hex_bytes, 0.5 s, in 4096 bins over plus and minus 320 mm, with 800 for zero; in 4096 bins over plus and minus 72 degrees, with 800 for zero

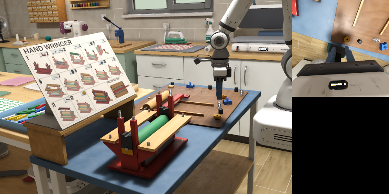R 272 401 1232, -1 100 0, 15 1 99, 31. Base. Camera 528, -2 30 95, 100 6 0

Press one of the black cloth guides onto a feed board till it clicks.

7C9A169578067FD8F5B7D800800800
